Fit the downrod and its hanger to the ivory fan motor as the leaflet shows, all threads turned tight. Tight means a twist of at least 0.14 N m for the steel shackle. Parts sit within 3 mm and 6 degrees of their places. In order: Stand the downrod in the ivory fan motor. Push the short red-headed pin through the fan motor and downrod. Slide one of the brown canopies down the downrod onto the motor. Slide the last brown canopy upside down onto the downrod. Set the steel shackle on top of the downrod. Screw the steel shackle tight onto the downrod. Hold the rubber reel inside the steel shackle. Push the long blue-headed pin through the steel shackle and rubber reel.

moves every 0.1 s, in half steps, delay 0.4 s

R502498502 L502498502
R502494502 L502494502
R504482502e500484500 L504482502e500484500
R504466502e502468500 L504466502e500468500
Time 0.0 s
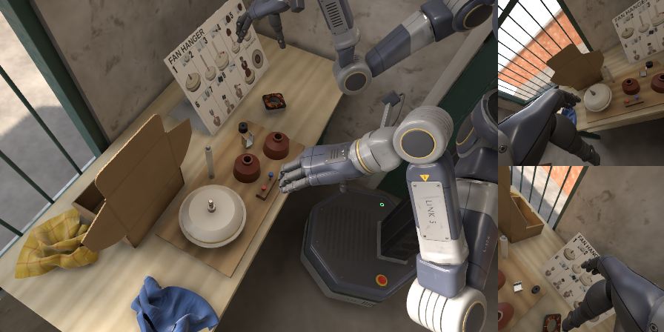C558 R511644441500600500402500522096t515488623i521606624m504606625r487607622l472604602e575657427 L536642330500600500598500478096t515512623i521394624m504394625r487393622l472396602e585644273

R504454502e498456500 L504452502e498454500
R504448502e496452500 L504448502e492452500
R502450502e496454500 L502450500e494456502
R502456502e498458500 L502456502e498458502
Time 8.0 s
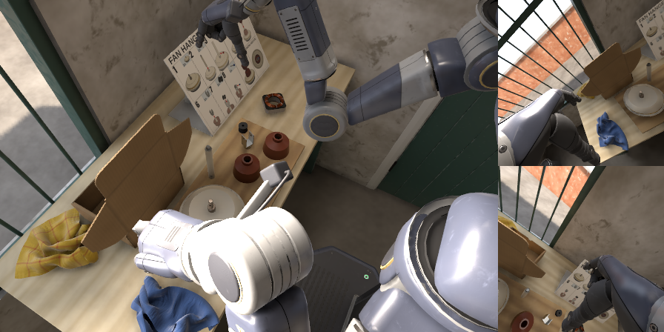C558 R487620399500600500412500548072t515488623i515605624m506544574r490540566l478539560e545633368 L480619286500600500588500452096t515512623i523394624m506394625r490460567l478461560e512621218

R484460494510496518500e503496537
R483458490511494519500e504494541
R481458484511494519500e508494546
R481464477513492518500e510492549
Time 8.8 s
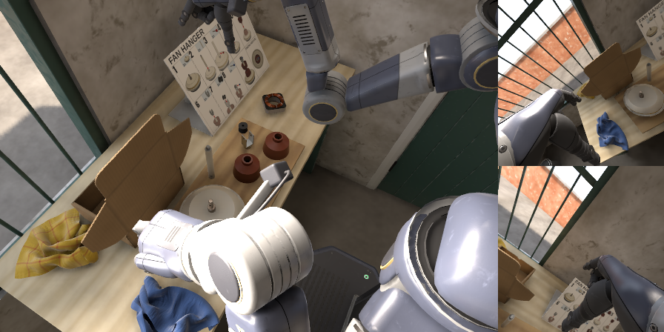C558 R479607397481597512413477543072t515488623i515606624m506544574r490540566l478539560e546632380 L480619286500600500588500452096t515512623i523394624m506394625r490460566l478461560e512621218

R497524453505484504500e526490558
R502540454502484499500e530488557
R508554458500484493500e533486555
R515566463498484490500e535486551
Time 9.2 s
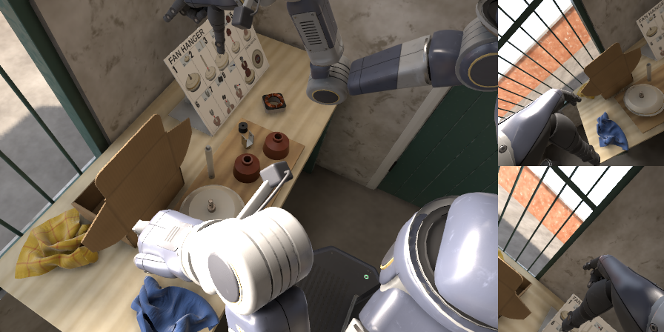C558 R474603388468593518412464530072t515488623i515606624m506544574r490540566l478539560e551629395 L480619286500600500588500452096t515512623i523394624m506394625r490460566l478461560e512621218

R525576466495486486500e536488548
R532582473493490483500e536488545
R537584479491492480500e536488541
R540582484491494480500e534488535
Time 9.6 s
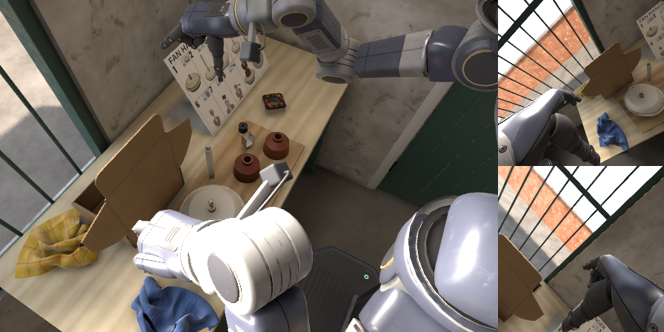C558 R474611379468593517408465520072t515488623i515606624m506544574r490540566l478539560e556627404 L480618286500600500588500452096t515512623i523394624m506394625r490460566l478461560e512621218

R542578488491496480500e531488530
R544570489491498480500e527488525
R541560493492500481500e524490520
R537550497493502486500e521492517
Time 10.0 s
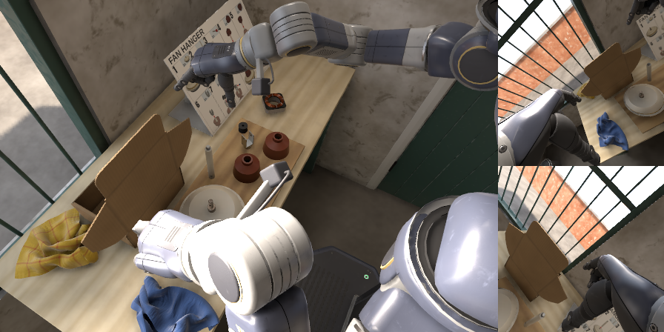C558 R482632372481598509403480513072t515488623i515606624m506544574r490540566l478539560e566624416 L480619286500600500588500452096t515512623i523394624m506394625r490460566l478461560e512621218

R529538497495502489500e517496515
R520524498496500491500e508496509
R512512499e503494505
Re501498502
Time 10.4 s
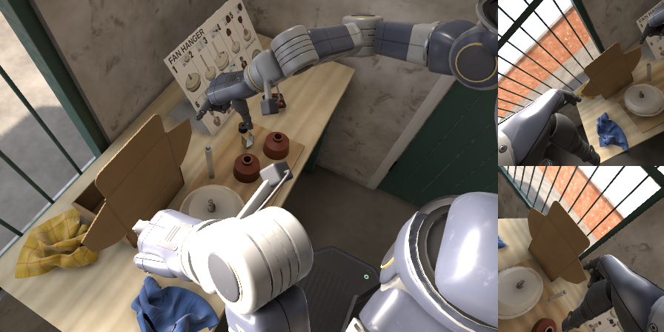C558 R490645370494600503401493513072t515488623i515606624m506544574r490540566l478539560e570622420 L480618286500600500588500452096t515512623i523394624m506394625r490460566l478461560e512621218

hold
R503498501
hold
hold
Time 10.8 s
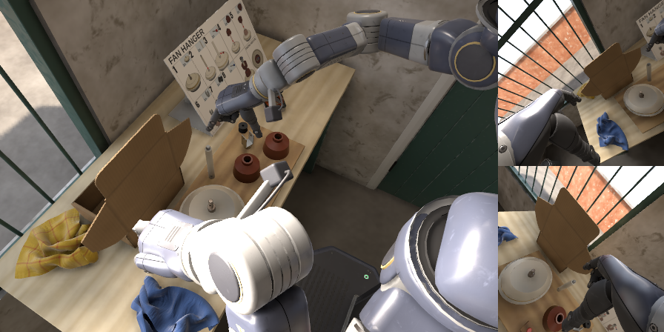C558 R495652369500600500401500514072t515488623i515606624m506544574r490540566l478539560e573621422 L480618286500600500588500452096t515512623i523394624m506394625r490460566l478461560e512621218

hold
R504498499
R506498501
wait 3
L503500501
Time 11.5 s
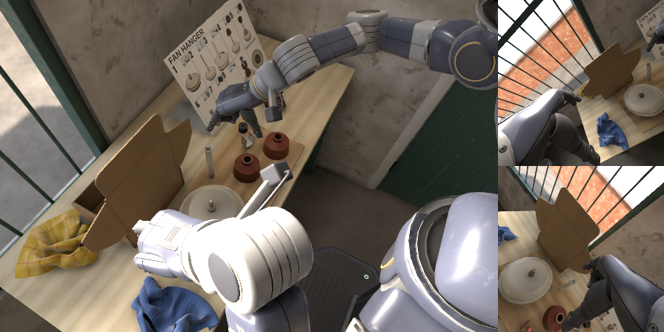C558 R495651369500600500401500513072t515488623i515606624m506544574r490540566l478539560e573621422 L480619286500600500588500452096t515512623i523394624m506394625r490460566l478461560e512621218

L503504498499498498500
L503510493499498496500
L505516489500498493500
L505522487502496492500e523510491
L506528484500494490500e529510485
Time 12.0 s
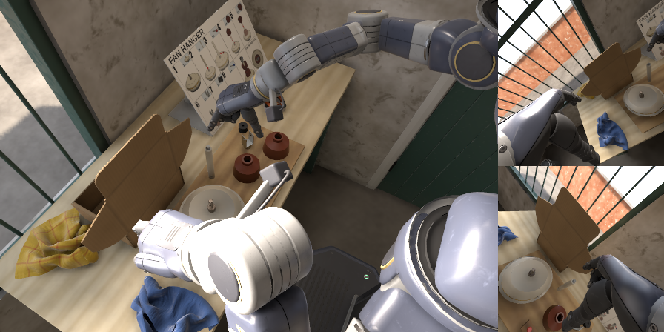C558 R495651369500600500401500514072t515488623i515606624m506544574r490540566l478539560e573621422 L480619286501600500588499452096t515512623i523394624m506394625r490460566l478461560e512621218

L508534480500494486500e532514487
L511542478500494483500e538518488
L513548476502492482500e544522489
L517552476504490481500e549524490
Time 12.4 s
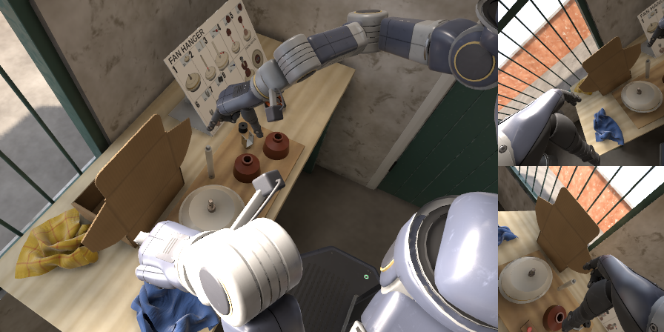C558 R495651369500600500401500514072t515488623i515606624m506544574r490540566l478539560e573621422 L481624283508600500589493455096t515512623i523394624m506394625r490460566l478461560e517623216

L523554477505490479500e556526493
L527558479508490477500e561528497
L531562481509490474500e563528500
L536564485512490475500e565530506
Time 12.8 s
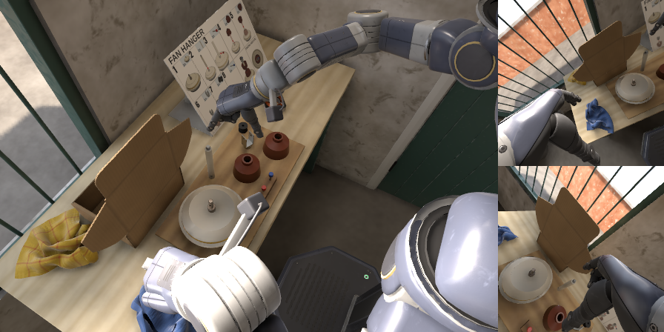C558 R495652369500600500401500514072t515488623i515606624m506544574r490540566l478539560e573621422 L484635278522598503590481460096t515512623i523394624m506394625r490460566l478461560e527628213

L539566490513490476500e570532513
L543566499515490475500e569532518
L545562508519490475500e569530525
L544560518523488477500e569532533
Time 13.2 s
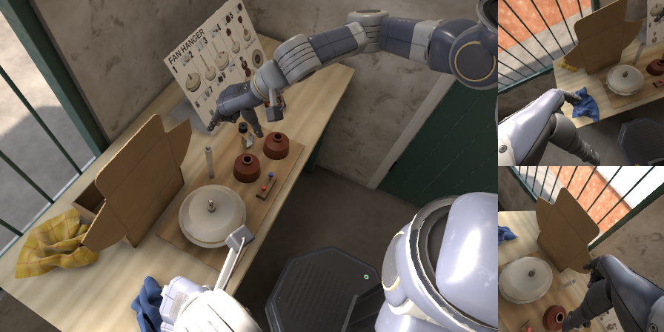C558 R495651369500600500401500514072t515488623i515606624m506544574r490540566l478539560e573621422 L491648274539591512588467465096t515512623i523394624m506394625r490460566l478461560e541635213

L544556528525488480500
L542550539526490482500
L536542548529492485500
L528534558531492488500e548532562
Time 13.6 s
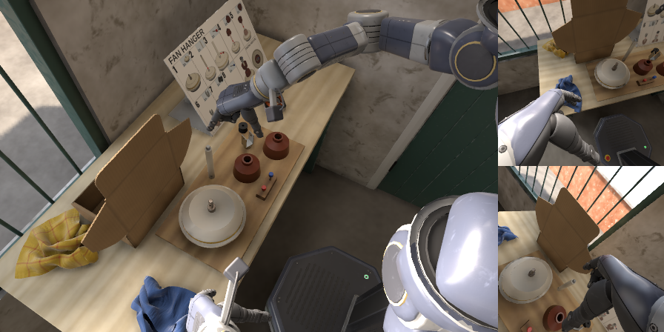C558 R495651369500600500401500514072t515488623i515606624m506544574r490540566l478539560e573621422 L500662276554579529583456466096t515512623i523394624m506394625r490460566l478461560e557642219

L521528566532490490500e541534569
L512520570531490493500e530530572
L504512573533492494500e521528573
L498506574532494497500e511526572
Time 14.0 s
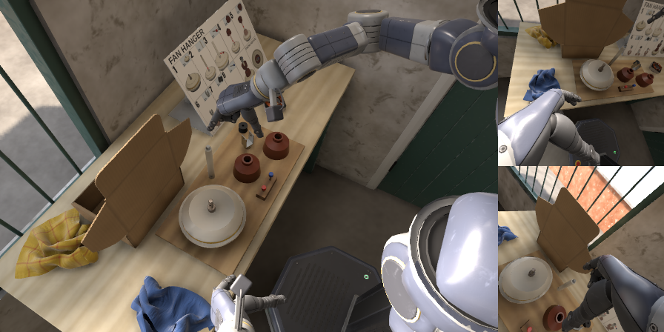C558 R495651369500600500401500514072t515488623i515606624m506544574r490540566l478539560e573621422 L508672288560563549580454462096t515512623i523394624m506394625r490460566l478461560e570649231

L488500574532494500500e501524572
L481492571530496501500e492520569
L474488567528496502500e483518563
L466486563526498506500e476516556
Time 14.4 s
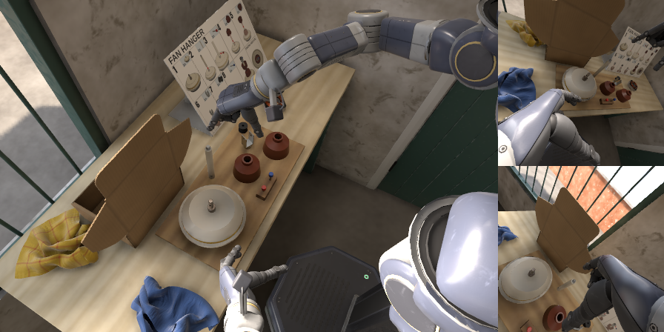C558 R495651369500600500401500514072t515488623i515606624m506544574r490540566l478539560e573621422 L509674302559548565580459457096t515512623i523394624m506394625r490460566l478461560e575654243

L459482557523498508500e467516550
L454478549520498511500e462514543
L451478541516498513500e457510537
L448478534515498514500e453508528
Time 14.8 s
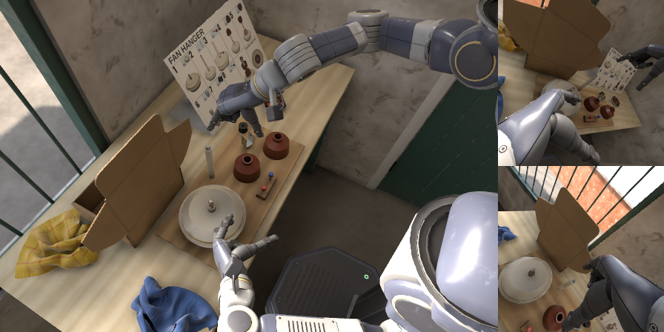C558 R495651370500600500401500514072t515488623i515606624m506544574r490540566l478539560e573621422 L504672319557533576582471451096t515512623i523394624m506394625r490460566l478461560e574659258

L446478523510498515500
L445482516506498515500
L447486508503498515500e449502504
L448490499500498514500e451500493
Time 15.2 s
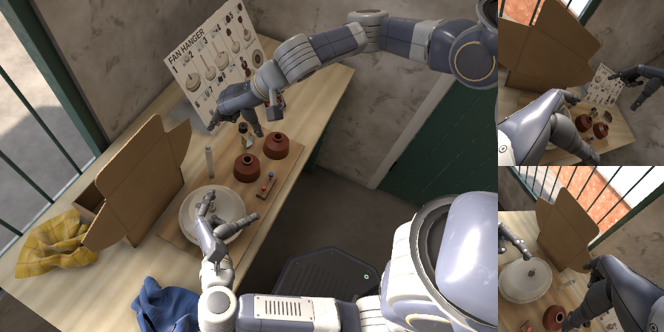C558 R495651370500600500401500514072t515488623i515606624m506544574r490540566l478539560e573621422 L493667329554526580584485449096t515512623i523394624m506394625r490460566l478461560e565662268

L449494489497498514500e451498485
L453498484494498512500e454496483
L456504479492498510500e459496480
L460508474492498510500e463494475
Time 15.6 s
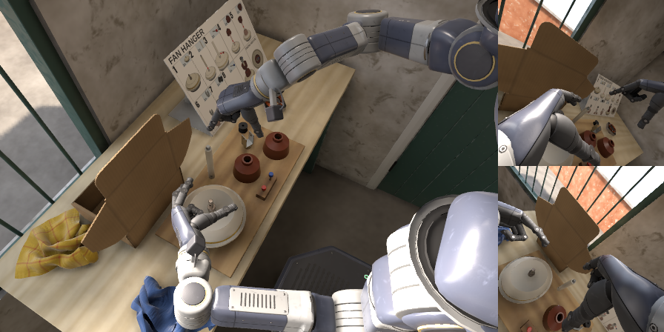C558 R495651370500600500401500514072t515488623i515606624m506544574r490540566l478539560e573621422 L480664333550529582586497449096t515512623i523394624m506394625r490460566l478461560e555663271

L463510472491498508500e469494473
L468514468489498508500e472492471
L473516468489498508500e477492470
L476516466489496505500e481492472
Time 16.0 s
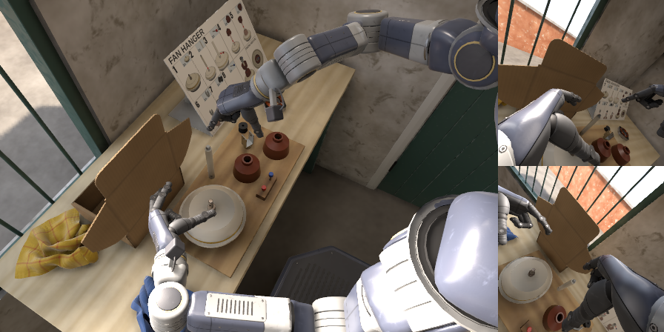C558 R495651369500600500401500514072t515488623i515606624m506544574r490540566l478539560e573621422 L468665328546538581586503450096t515512623i523394624m506394625r490460566l478461560e543662265

L480518465491496504500e483492473
L484516467491498504500e486492473
L487516470491498501500e488492476
L491514472491498501500e491494480
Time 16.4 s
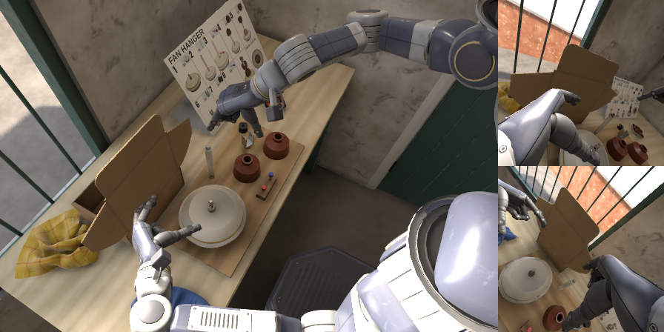C558 R495651369500600500401500514072t515488623i515606624m506544574r490540566l478539560e573621422 L462669322543545578587503451096t515512623i523394624m506394625r490460566l478461560e539661261

L494512477494498502500e493494483
L496508483496498501500e494496487
L498506487496500501500e494496492
Le495498493
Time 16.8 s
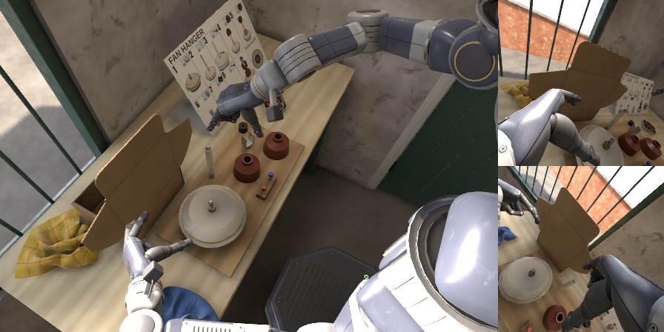C558 R495651369500600500401500514072t515488623i515606624m506544574r490540566l478539560e573621422 L458673315540551576588501452096t515512623i523394624m506394625r490460566l478461560e536659255

L501500497
hold
hold
hold
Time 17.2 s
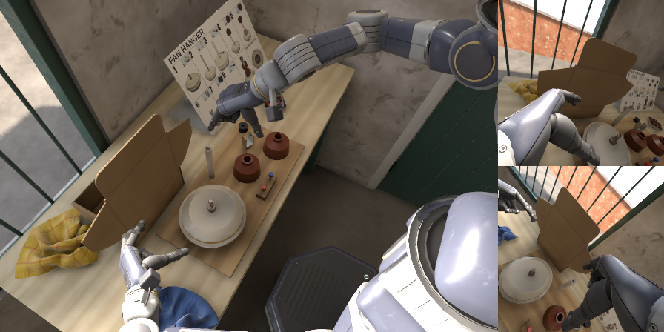C558 R495651369500600500401500514072t515488623i515606624m506544574r490540566l478539560e573621422 L457675311540554574588500453096t515512623i523394624m506394625r490460566l478461560e535658252

hold
hold
L506498501
hold
L504498499
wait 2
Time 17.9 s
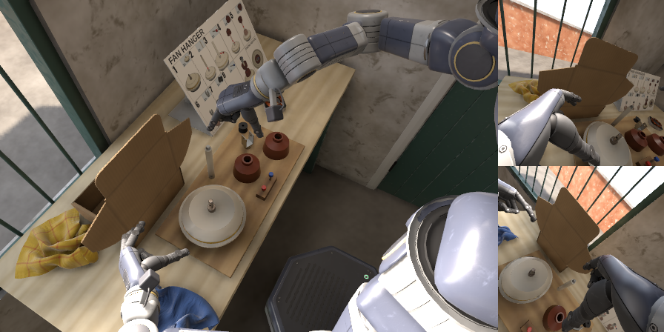C558 R495651369500600500401500514072t515488623i515606624m506544574r490540566l478539560e573621422 L457675311540555574588500453096t515512623i523394624m506394625r490460566l478461560e535658252

R495504503t500503501i500497501
R487510506t500511501i500489501
R486514507t500511501i500489501
R487516509t500513500i500487500
R482518510t500511500i500487500
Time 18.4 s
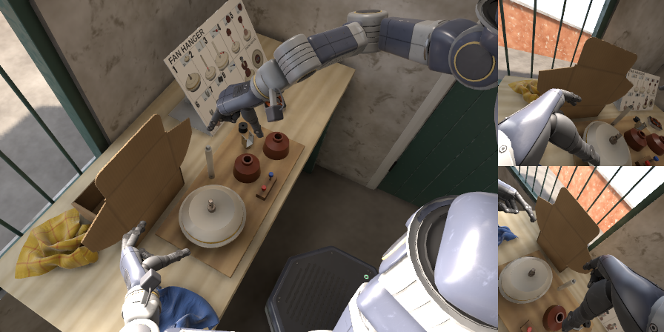C558 R495651369500600500401500514072t515488623i515606624m506544574r490540566l478539560e573621422 L457675311540555574588500453096t515512623i523394624m506394625r490460566l478461560e536658252

R479520512t500513500i500487500
R476522514t500513500i500488500
R474522515t500511500i500491500m500500499r500500499l501500499
R474524515t500501500i500498500m500500501r500500499l501500500
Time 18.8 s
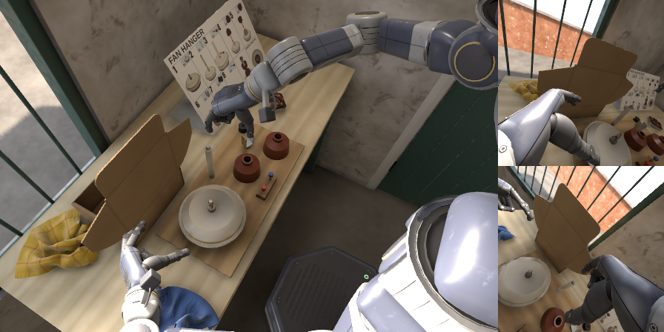C558 R491655371500600500401500513050t515502624i515590625m506544574r490540566l478539560e573622421 L457675311540555574588500453096t515512623i523394624m506394625r490460566l478461560e536658252

R473528517t500502500i500499500m500500501r500501500e492500496
R470530516t501510498i501488498m500500499r500500499l500500499
R470528516t500502500i499500500m500500499r500500501l500499500
R478528513l500499500
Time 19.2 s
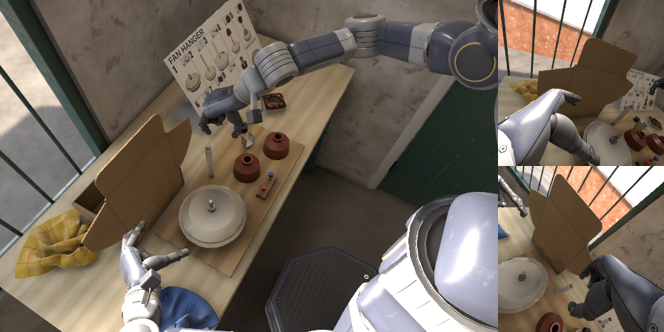C558 R486660374500600500401500513030t515515624i515577625m506544574r490540566l478539560e572623420 L457675311540555574588500453096t515512623i523394624m506394625r490460566l478461560e536658252

R487530509m500500501r500500501l500500501
R490530507i500502500
R492528506
R495524503
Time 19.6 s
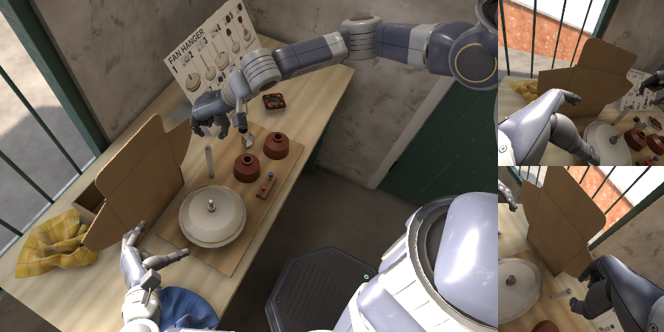C558 R479666378500600500401500513020t516522624i516570624m506543574r490540566l479539559e570624419 L457675311540555574588500453096t515512623i523394624m506394625r490460566l478461560e536658252

R499520503
R501518502
R503516501e499500498
R503510501
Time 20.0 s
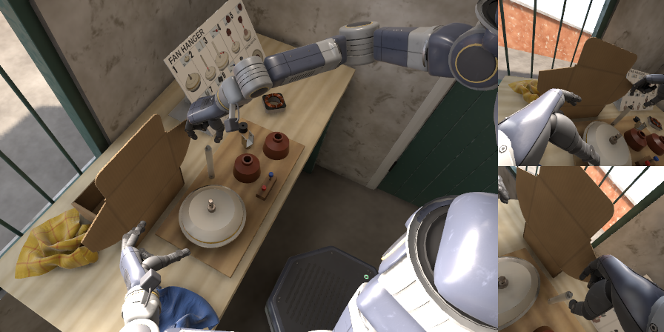C558 R476673379500600500401500514027t515517624i515576625m506543574r490540566l478539560e570626417 L457675311540555574588500453096t515512623i523394624m506394625r490460566l478461560e536658252

hold
L503498501
hold
R503502501t500505500i500496500
